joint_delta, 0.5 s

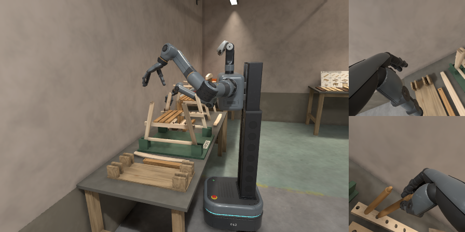R joints 16 35 14 97 28 -78 7, 598 -491 239, 5 -1 -100, 98 -19 5, 7, tips 17 33 123, 24 56 125, 6 58 124, -13 52 121. L joints 52 82 -11 119 81 -97 45, 531 294 549, 0 0 -100, -100 0 0, 96, tips 17 13 122, 29 -106 123, 6 -107 125, -18 -107 121. Torso joints 594. Base. Camera 201 1554 703, 16 -95 -27, -99 -16 -4

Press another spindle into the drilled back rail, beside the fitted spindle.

R503501501499505491501493t502516495i499489496m500495497r500500500
